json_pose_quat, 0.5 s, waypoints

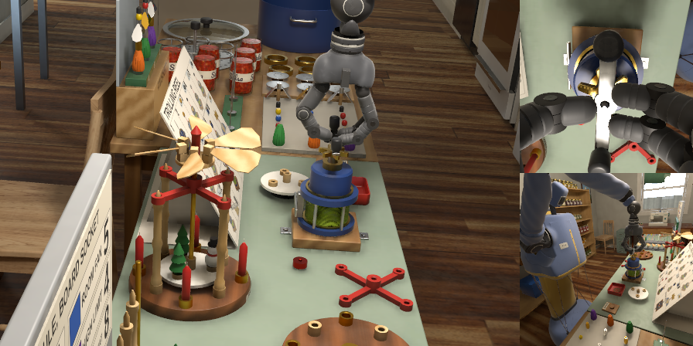R 657 87 201, 1 0 -100, -100 -10 -1, 10, tips 0 -20 159, 15 13 160, -15 13 160. Base. Camera 643 1600 807, 9 -91 -41, -99 -13 7
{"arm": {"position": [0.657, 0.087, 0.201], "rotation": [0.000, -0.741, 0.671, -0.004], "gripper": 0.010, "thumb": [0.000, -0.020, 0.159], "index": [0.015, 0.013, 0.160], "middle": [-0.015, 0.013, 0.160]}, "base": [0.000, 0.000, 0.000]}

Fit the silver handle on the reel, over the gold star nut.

{"arm": {"position": [0.658, 0.086, 0.194], "rotation": [0.001, -0.741, 0.672, -0.005], "gripper": 0.000, "thumb": [0.000, -0.008, 0.153], "index": [0.015, 0.006, 0.155], "middle": [-0.015, 0.004, 0.155]}}
